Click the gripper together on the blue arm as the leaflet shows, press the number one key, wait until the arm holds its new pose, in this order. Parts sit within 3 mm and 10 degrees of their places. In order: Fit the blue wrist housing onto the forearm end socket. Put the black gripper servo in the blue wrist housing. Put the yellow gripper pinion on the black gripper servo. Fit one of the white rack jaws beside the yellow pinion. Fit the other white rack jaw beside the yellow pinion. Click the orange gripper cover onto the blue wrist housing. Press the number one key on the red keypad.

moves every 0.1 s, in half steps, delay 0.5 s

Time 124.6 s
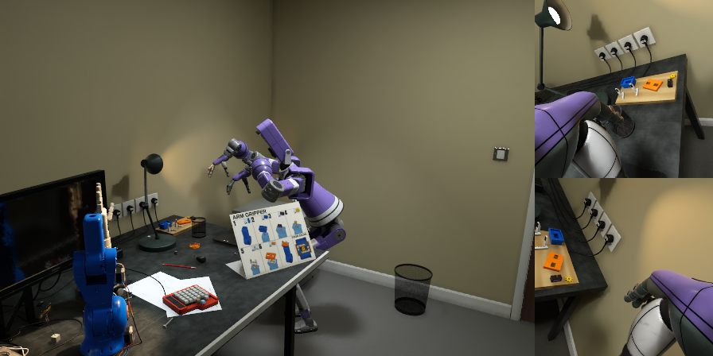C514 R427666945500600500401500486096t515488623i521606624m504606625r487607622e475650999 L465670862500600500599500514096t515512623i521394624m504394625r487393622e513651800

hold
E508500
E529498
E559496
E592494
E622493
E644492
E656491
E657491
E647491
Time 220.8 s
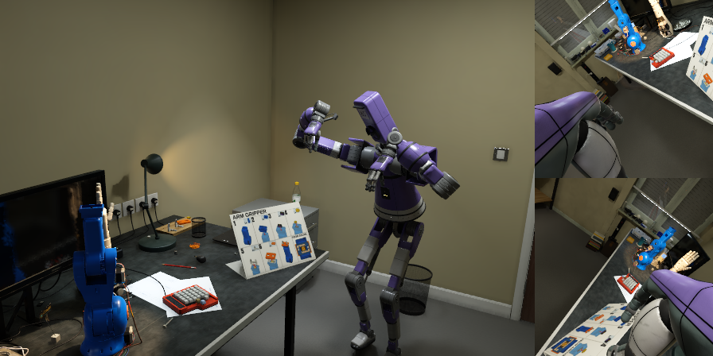C514 R562594789499600499446499416020t515522625i515571626m507543574r490540566e554591865 L627623726500600500571500570096t515512623i521394624m504394625r487393622e695617706

B483487507
B485489505
B487491505
B490492504
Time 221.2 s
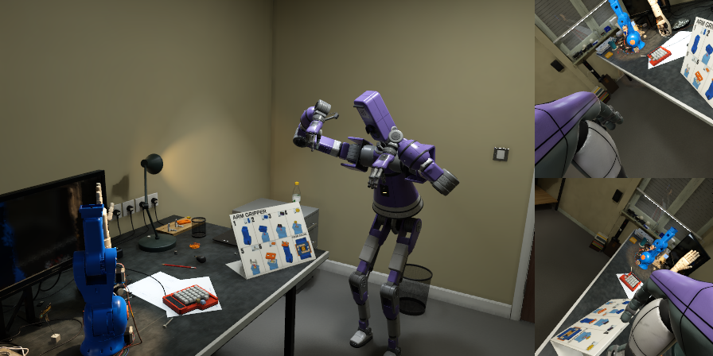C514 R565594800499600499448499414020t515522625i515571626m507543574r490540566e555591876 L631623738500600500569500572096t515512623i521394624m504394625r487393622e701617721

B492494503
B494496502
B496498501
B499498500
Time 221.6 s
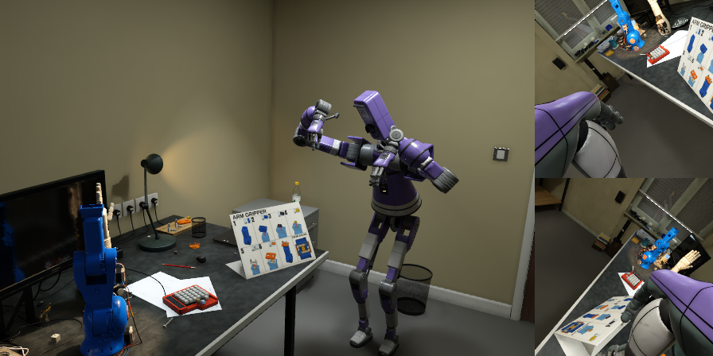C514 R567594806499600499450499413020t515522625i515571626m507543574r490540566e555591883 L634623746500600500568500573096t515512623i521394624m504394625r487393622e705617731

B503497498
B507494495
B511490492
B515486489
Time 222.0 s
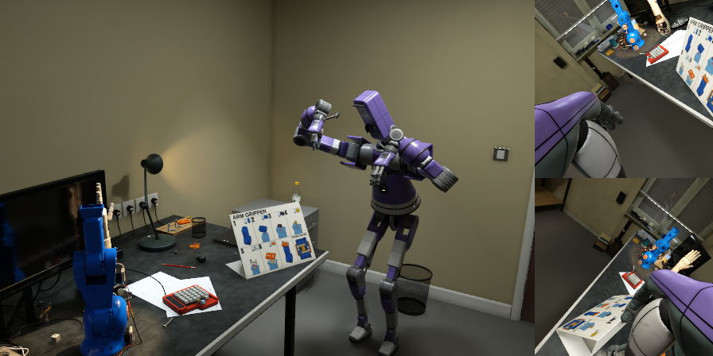C514 R568594809499600499451499413020t515522625i515571626m507543574r490540566e556591886 L636623749500600500567500574096t515512623i521394624m504394625r487393622e706617735

B518482486
B522479483
B525476480
B529472477
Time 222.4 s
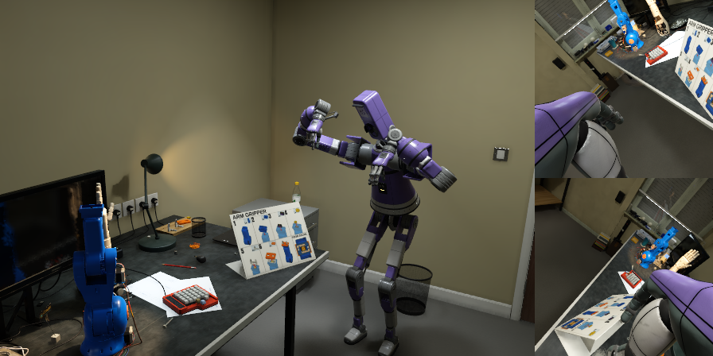C514 R565594810499600499450499413020t515522625i515571626m507543574r490540566e554591887 L633623749500600500568500573096t515512623i521394624m504394625r487393622e704617736

B531469475
B534467474
B536464472
B538462470
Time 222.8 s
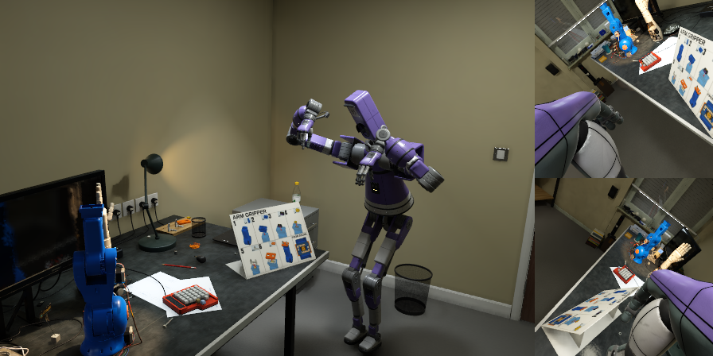C514 R552594814499600499446499416020t515522625i515571626m507543574r490540566e546591891 L617623751500600500571500570096t515512623i521394624m504394625r487393622e689617734

B540461468
B541460468
B542458467
B542458466
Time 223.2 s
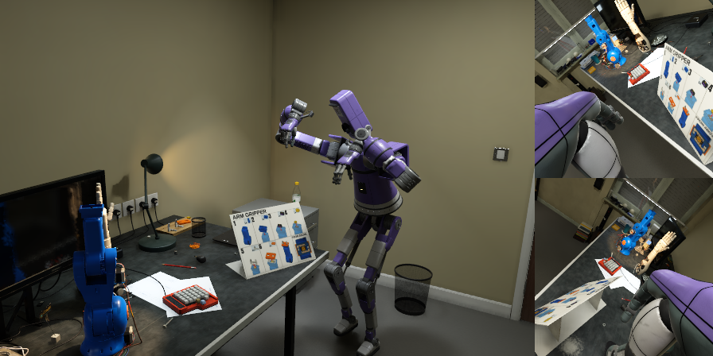C514 R531594823499600499440499420020t515522625i515571626m507543574r490540566e530591899 L591623755500600500576500565096t515512623i521394624m504394625r487393622e663617733

B542459466
B543458466
B542458467
B541459468
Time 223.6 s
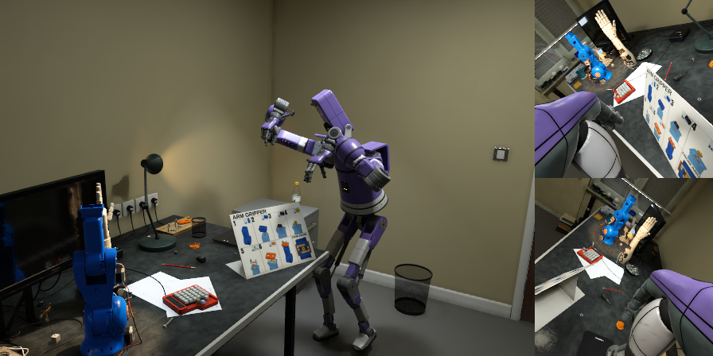C514 R505594835499600499433499426020t515522625i515571626m507543574r490540566e512591911 L559623762500600500582500558096t515512623i521394624m504394625r487393622e629617733

B540460468
B538462470
B537464471
B534468474
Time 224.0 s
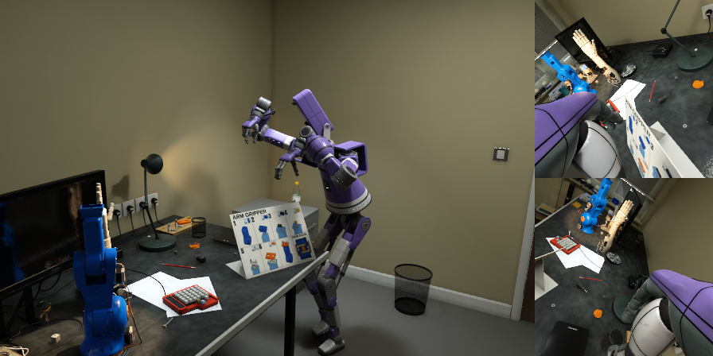C514 R479594851499600499426499432020t515522625i515571626m507543574r490540566e493591926 L525623773500600500587500550096t515512623i521394624m504394625r487393622e592617738

B531470475
B528473478
B525476481
B522479483
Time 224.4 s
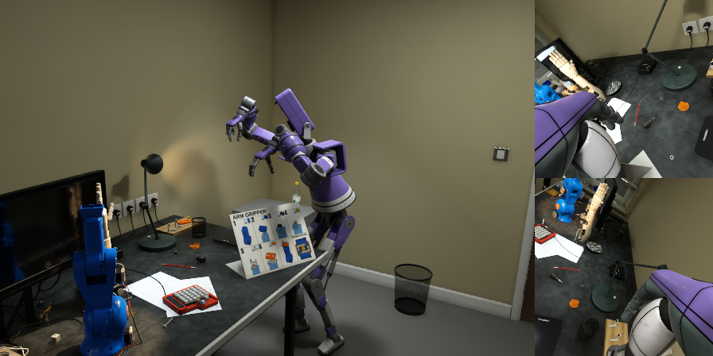C514 R456594868499600499421499439020t515522625i515571626m507543574r490540566e477591942 L495623786500600500591500542096t515512623i521394624m504394625r487393622e558617745

B518482485
B514486488
B511490492
B507494495
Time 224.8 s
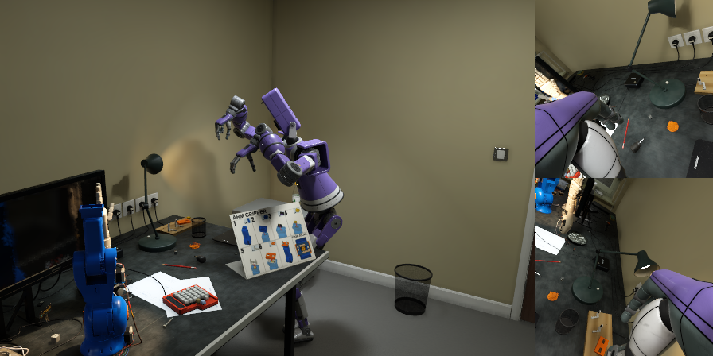C514 R439594883499600499417499445020t515522625i515571626m507543574r490540566e465591955 L473623798500600500594500535096t515512623i521394624m504394625r487393622e532617753

hold
hold
hold
hold
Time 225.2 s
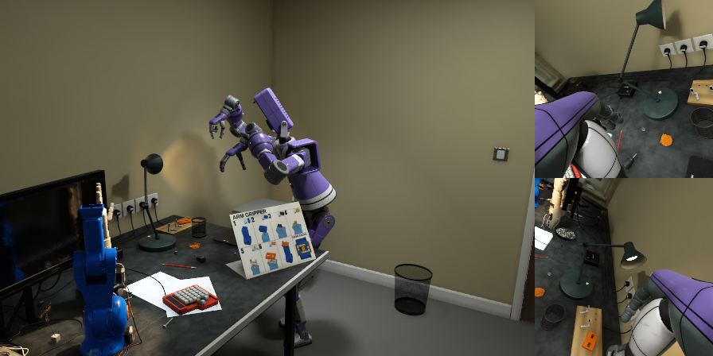C514 R430594892499600499414499448020t515522625i515571626m507543574r490540566e458591964 L460624806500600500595500531096t515512623i521394624m504394625r487393622e516617759

hold
hold
hold
hold
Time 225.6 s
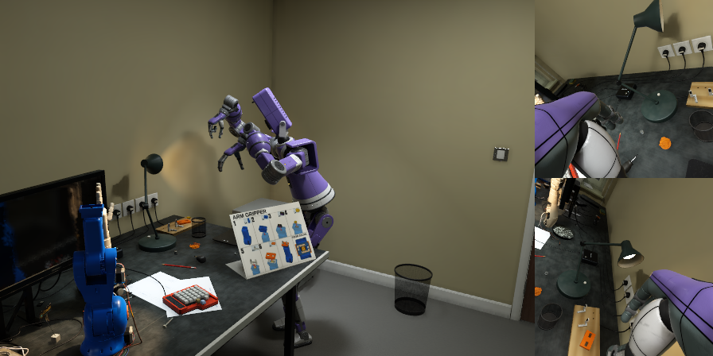C514 R429594893499600499414499449020t515522625i515571626m507543574r490540566e457591966 L459623807500600500595500531096t515512623i521394624m504394625r487393622e513617760

Rt500499500i500502500
Rt499492501i499510501
Rt499480501i499522501
Rt500471500i500529499
Rt500473498i501524497
hold
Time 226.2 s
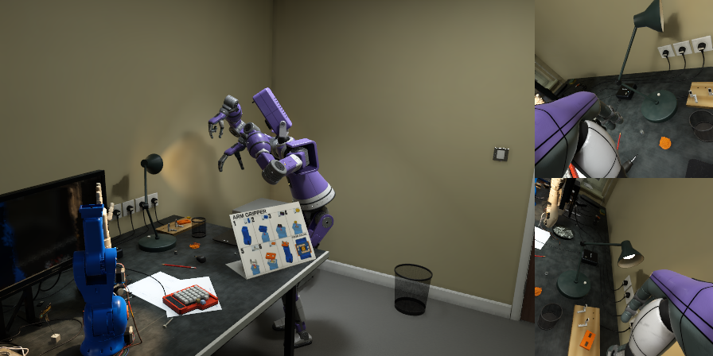C514 R429594893499600499414499449020t515522625i515571626m507543574r490540566e457591965 L459623807500600500595500531096t515512623i521394624m504394625r487393622e513617760

hold
hold
hold
R492518501t500507501i500497501
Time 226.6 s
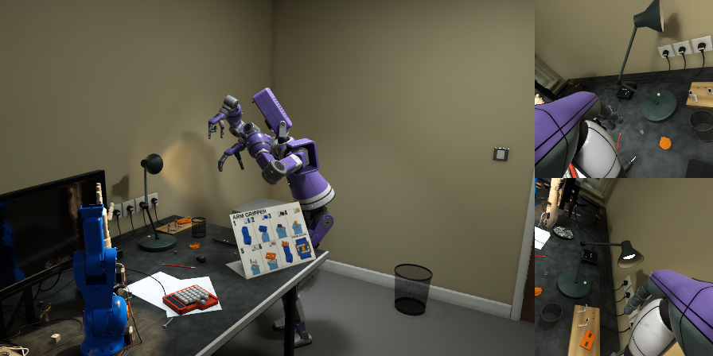C514 R429594893499600499414499449048t515505626i514592627m506543574r490540566e457591965 L459623807500600500595500531096t515512623i521394624m504394625r487393622e513617760

R484540504500498500500t500513501i500491501
R475562506t500515500i500488501
R467578507500498500500t500513494i500490500
R461596508500496500500t500512487
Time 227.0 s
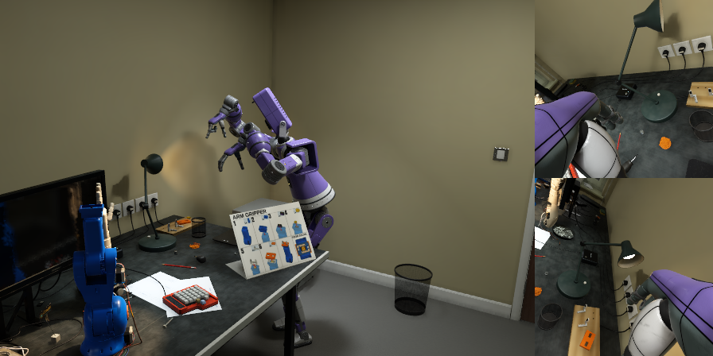C514 R429594893499600499414499449070t515489623i515604624m506543574r490540566e457591965 L459623807500600500595500531096t515512623i521394624m504394625r487393622e513617760

R455612510t501511484i500494491
R451620511500496500500t501510488i500489484e518550530
R451626511t502511493i501489483e520548529
R451622511498498500500t500504497i501491489e517542522
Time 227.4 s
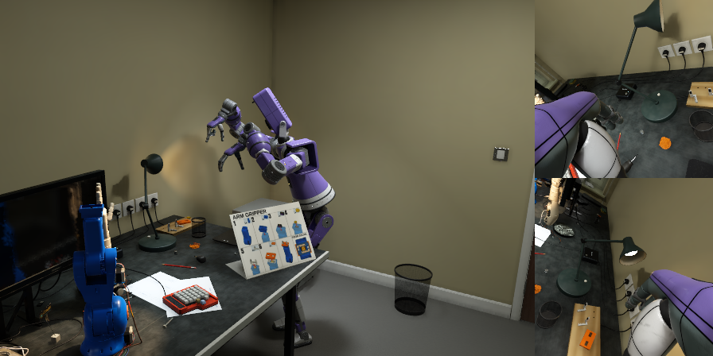C514 R426601893499600499415499448055t515500624i515595627m506543574r490540566e457596968 L459623807500600500595500531096t515512623i521394624m504394625r487393622e513617760

R449624511498498502500t501505499i502492496
R449624511498498502500t500503500i500497499
R451622511500496500500t500503500i500496500
R449624511t500501500i500498500
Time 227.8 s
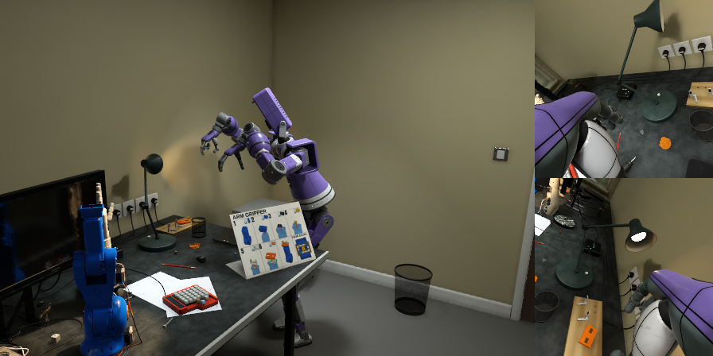C514 R417624895499600500416499446034t516515609i515583618m506543574r490540566e460606974 L459623807500600500595500531096t515512623i521394624m504394625r487393622e513617760

R449624509498498502500t500497500
R449624509498498502500t500501500i501495499m500500498r500500498e492536485
R449624511500498502500t500499500i500499500m500500501r499500500e487536478
R449618511500498502500t500503499i500498499m500500499r500500499e484538472
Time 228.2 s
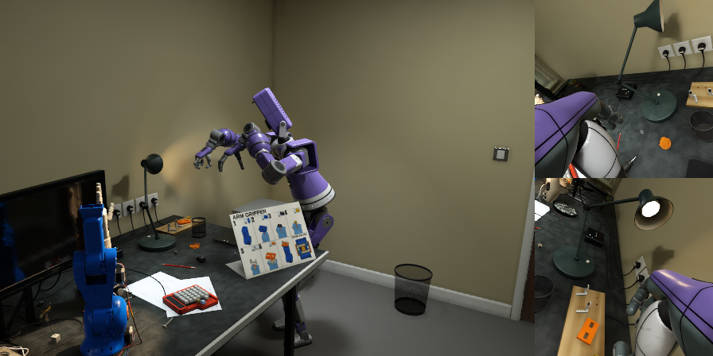C514 R407649897499600499417499444022t517522606i517573608m506543574r490540566e462615977 L459623807500600500595500531096t515512623i521394624m504394625r487393622e513617760

R455610508498498502500t500501500i499502501m500500501r500500501
R461592508498498502500
R469576507500498502500i500502501
R474556504500498502500
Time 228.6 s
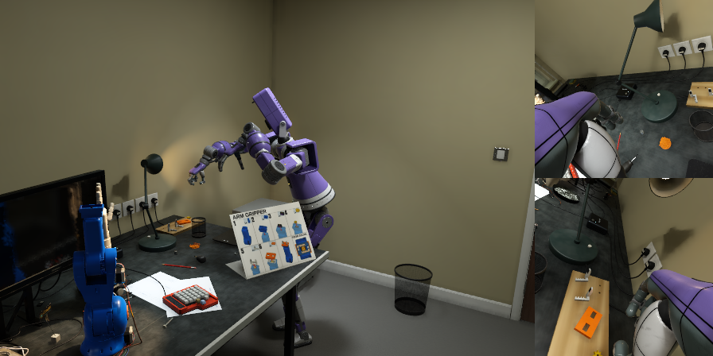C514 R397674899499600499418499442020t517522606i517570607m506543573r490540566e461624975 L459623807500600500595500531096t515512623i521394624m504394625r487393622e513617760

R482538503
R490520501
R496506501500498500500
hold
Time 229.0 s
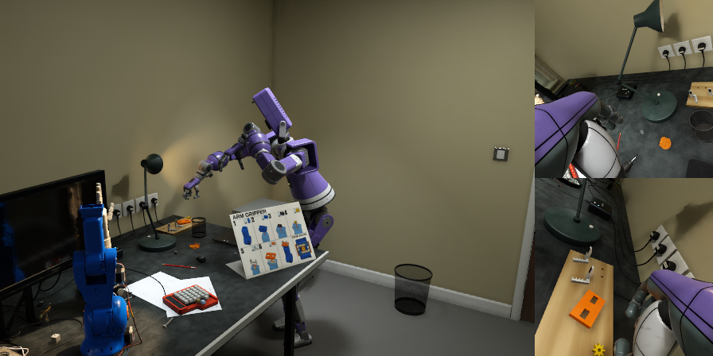C514 R388697901499600499419499441018t516524606i517570608m506543574r490540566e458632969 L459623807500600500595500531096t515512623i521394624m504394625r487393622e513617760

hold
R500518498
R500540498
R500562500500502500500
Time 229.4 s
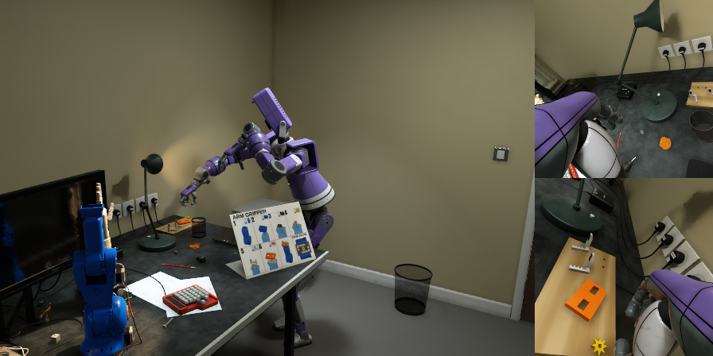C514 R384706902499600499420498440019t516524606i517571608m506543574r490540566e457636965 L459623807500600500595500531096t515512623i521394624m504394625r487393622e513617760

R498572500
R500570500e497526476
R500554498
R500536498
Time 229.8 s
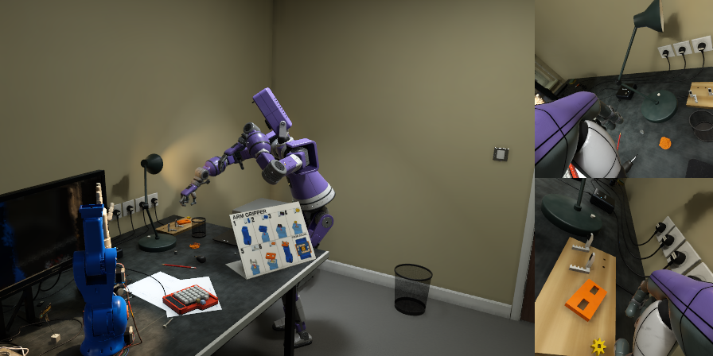C514 R384707902499600499421498439019t516524606i517571608m506543574r490540566e457636964 L459623807500600500595500531096t515512623i521394624m504394625r487393622e513617760

R500524502
hold
R500504500
hold
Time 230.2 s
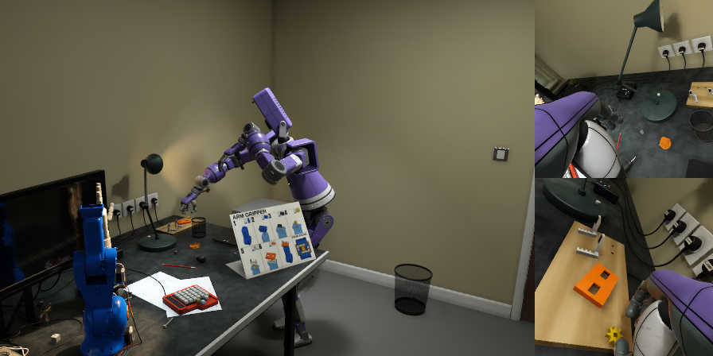C514 R384721902499600499420499440019t516524606i517571608m506543574r490540566e456642960 L459623807500600500595500531096t515512623i521394624m504394625r487393622e513617760

hold
Rt501503500i500497500
Rt501505500i500495500
hold
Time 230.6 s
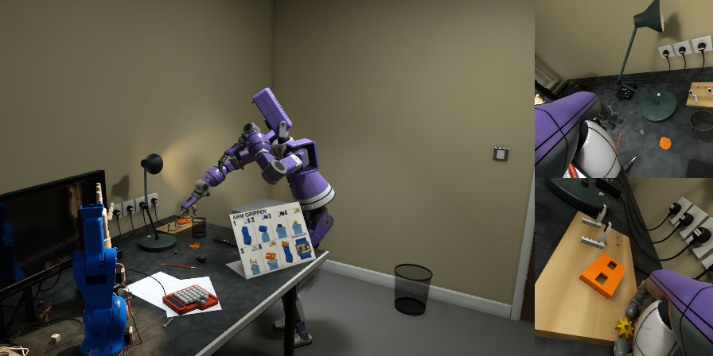C514 R384726902499600499420498440019t516524606i517571608m506543574r490540566e456644957 L459623807500600500595500531096t515512623i521394624m504394625r487393622e513617760

Ri501495500
Ri500495500
Rt500501500
Rt500502500i500495500
Rt500499500i500499500
Rt500501499i500497499m500500498r500500498
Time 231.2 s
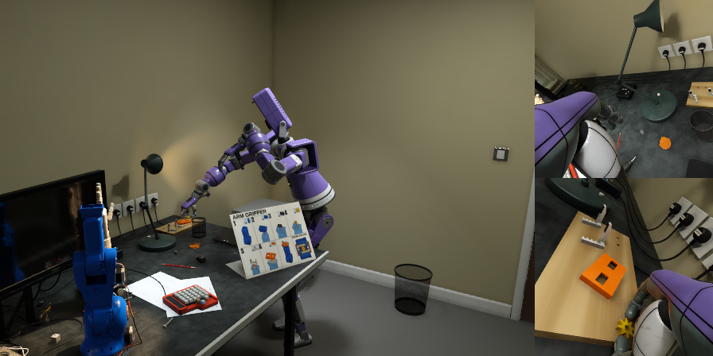C514 R384726902499600499420498440013t517528606i517567608m506543574r490540566e456644957 L459623807500600500595500531096t515512623i521394624m504394625r487393622e513618760

Rm500500497r500500497
Rt500504499i500497499m500500497
Rm500500497r500500497
Ri501496499m500500497r500500497
Rm500500497
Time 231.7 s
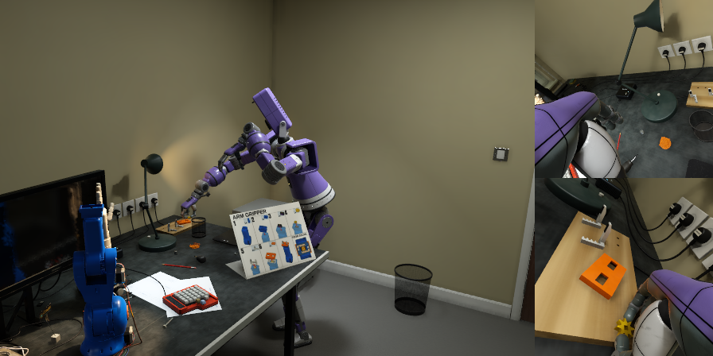C514 R384726902499600499420498440010t517529607i518562608m507543574r490540566e456644957 L459623807500600500595500531096t515512623i521394624m504394625r487393622e513617760

Rr500501498
R500500500m500501498
R500494500
R500484500
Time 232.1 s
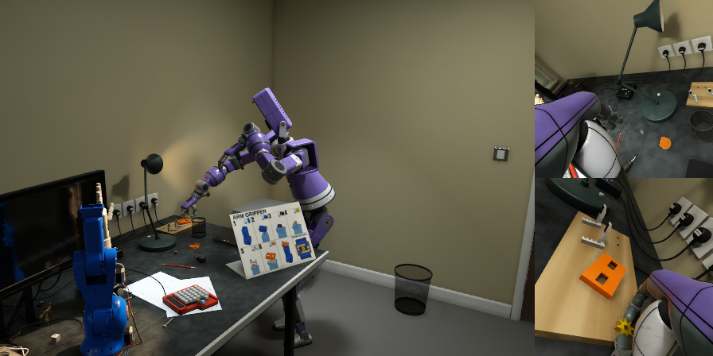C514 R384726902499600499420498440009t518529607i518562608m507543570r490540563e456644957 L459623807500600500595500531096t515512623i521394624m504394625r487393622e513617760

R500466500
R502448500
R508426499498506500500
R518408497500510500500
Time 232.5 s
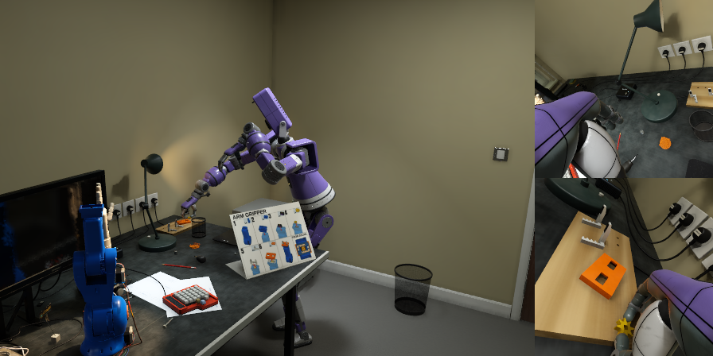C514 R384726902499600499420498440009t518530607i518563608m507543567r490541560e456644958 L459623807500600500595500531096t515512623i521394624m504394625r487393622e513617760

R532392495500512500500
R544382494500512500500e519448548
R551380493500512500500
R555378492500512498500
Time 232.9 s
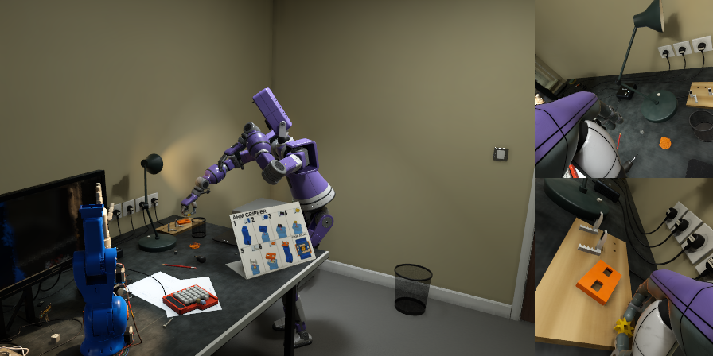C514 R384720902499600499420498440009t518530607i518563609m507544566r490541560e456642960 L459623807500600500595500531096t515512623i521394624m504394625r487393622e513617760

R555382492500512498500
R555378492500514498500
R555376492500514498500
R555380492502512498500e501456508
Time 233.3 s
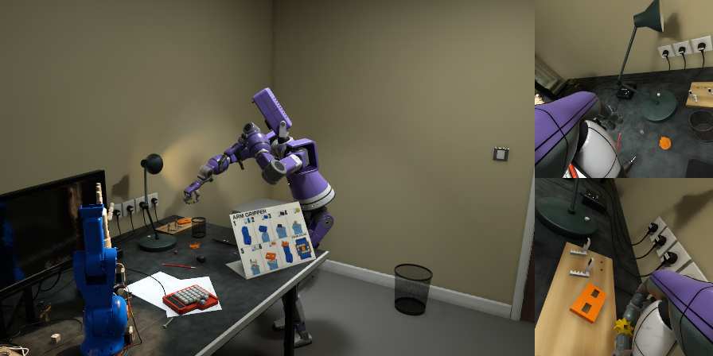C514 R390699901498600499415497447009t518530607i518563609m507544566r490541560e460633970 L459623807500600500595500531096t515512623i521394624m504394625r487393622e513617760

R556376494502512498500
R555376492502512498500
R555378492500512498500
R555380492499512496500
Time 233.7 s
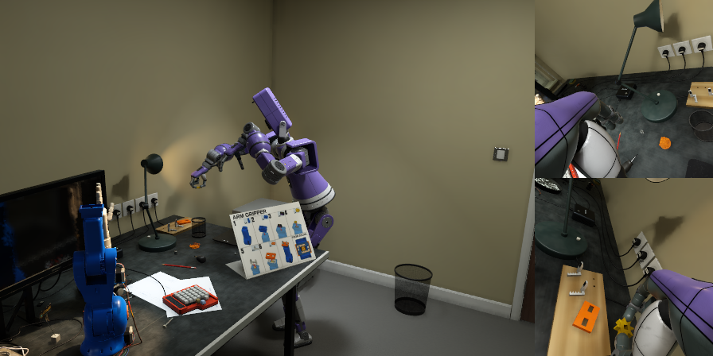C514 R401673900497600499411497455009t518530607i518563609m507544566r490541560e463624977 L459623807500600500595500531096t515512623i521394624m504394625r487393622e513617760

R555376492500512498500e478450475
R555378492502512498500e475442469
R553380492502512498500e475438465
R551386491502512498500e480432460
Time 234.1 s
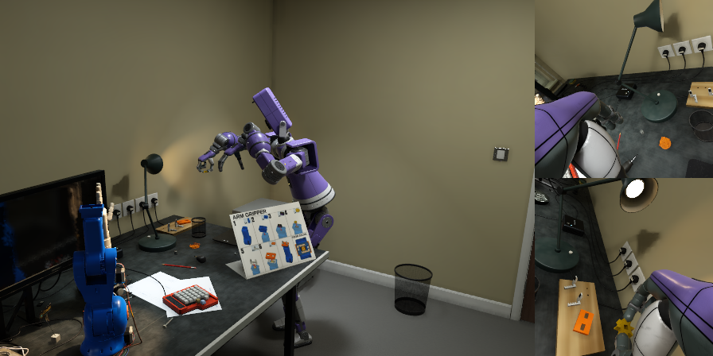C514 R413648899497600499407497464009t517530607i518562608m507544566r490541560e463616978 L459623807500600500595500531096t515512623i521394624m504394625r487393622e513617760

R543404492502510498500e494426471
R537418493500510498500e507424479
R528440496500510498500e512438486
R520456497500508498500e513452492
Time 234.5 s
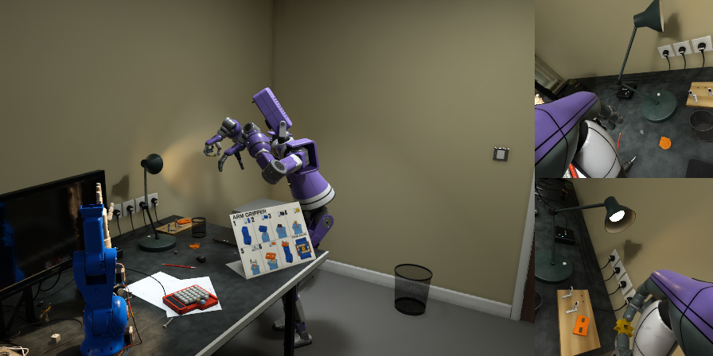C514 R424623898497600499404497472009t517530607i518562608m507544566r490541560e460606974 L459623807500600500595500531096t515512623i521394624m504394625r487393622e513617760

R510476499
R504492499502502500500
R500500500
R500500500500500500500
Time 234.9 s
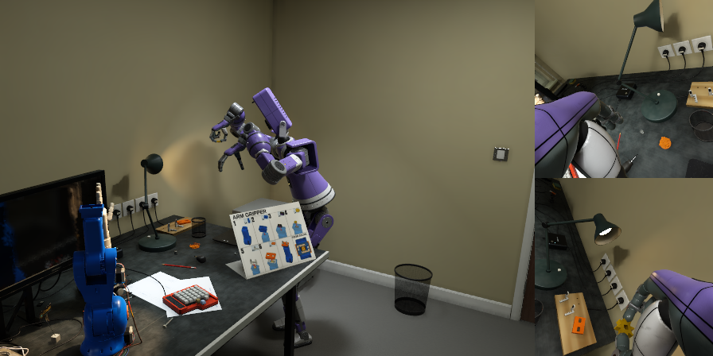C514 R433603896497600499402497480009t517530607i518562608m507544566r490541560e458592968 L459624807500600500595500531096t515512623i521394624m504394625r487393622e513618760

R500500500
B498502501
B494505503
B490509506
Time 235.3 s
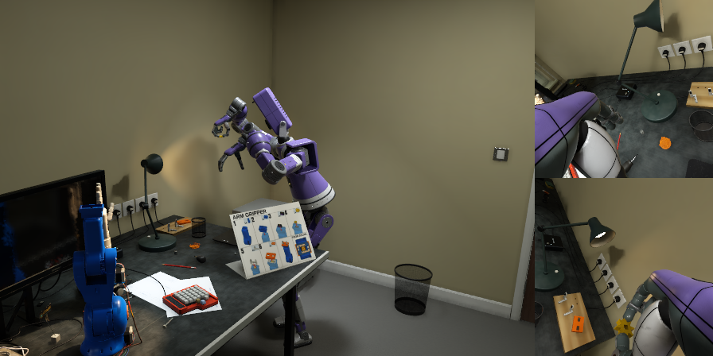C514 R436597896498600500401498484009t517530607i518562608m507544566r490541560e460585966 L459623807500600500595500531096t515512623i521394624m504394625r487393622e513617760

B486513508
B482516510
B477519513
B474522515
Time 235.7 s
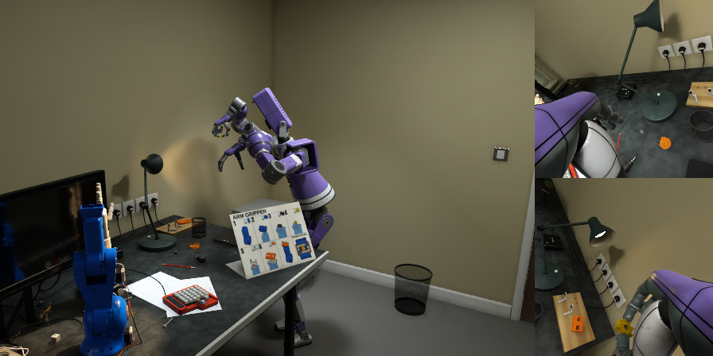C514 R436597896498600499401498484009t517530607i518562608m507544566r490541560e460585966 L459623807500600500595500531096t515512623i521394624m504394625r487393622e514617760

B470526517
B467529518
Rt501501499i501496497r500501499 B465531520
B462532521
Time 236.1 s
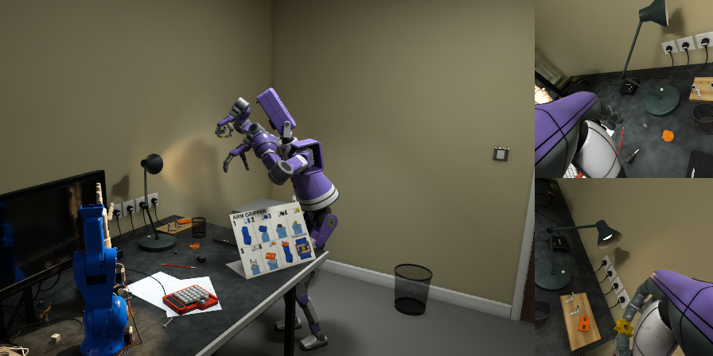C514 R442597890498600499402498482009t517530607i518562608m507544566r490541560e465585961 L467623802500600500594500533096t515512623i521394624m504394625r487393622e523617756

B460534523
B458536524
B456538524
B454540525
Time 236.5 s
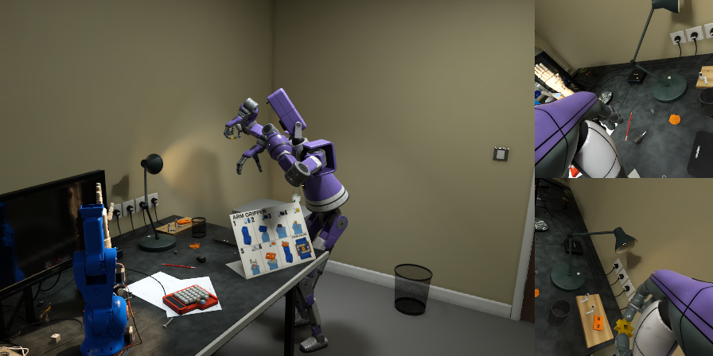C514 R457597879498600499403498478009t517530607i518562608m507544566r490541560e476585951 L486623792500600500593500537096t515512623i521394624m504394625r487393622e544617749

B453540526
B454539526
B454539526
B453540526
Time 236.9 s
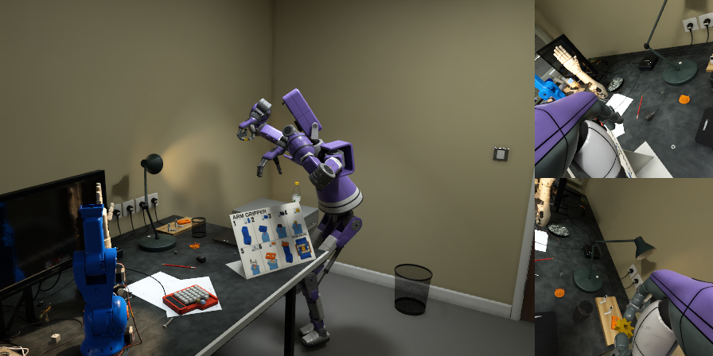C514 R477597865498600499404498471009t518530607i519562608m507544566r490542559e492585938 L512623780500600500590500543096t515512623i521394624m504394625r487393622e572617741

B455538525
B456538525
B458536524
B460534523
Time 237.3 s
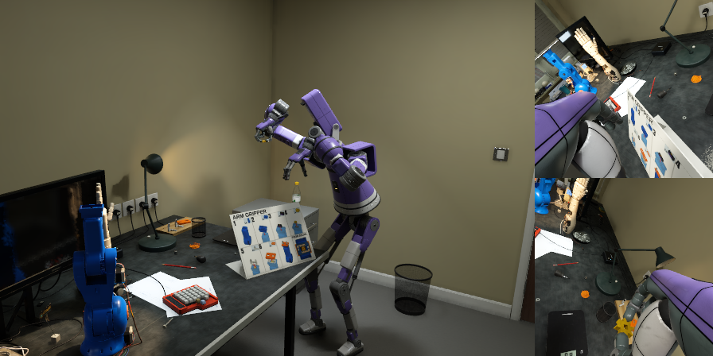C514 R502597851498600499407498464009t518530607i519562608m507544566r490542559e511585925 L543623768500600500587500550096t515512623i521394624m504394625r487393622e606617734

B461533522
B464531520
B468528518
B471525516
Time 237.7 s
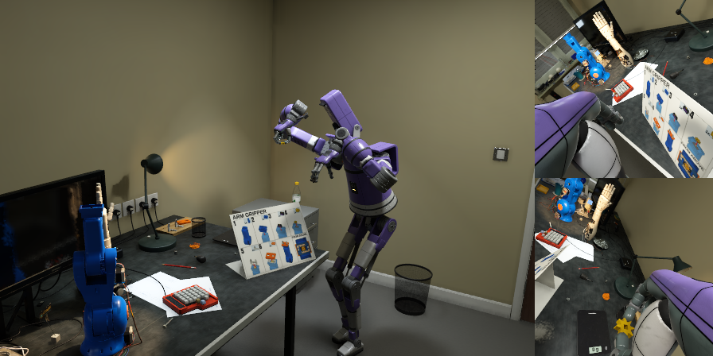C514 R528597838498600499410498457009t518530607i519562608m507544566r490542559e531585913 L575623759500600500583500556096t515512623i521394624m504394625r487393622e640617730

B474522514
B478519512
B482516511
B486512508
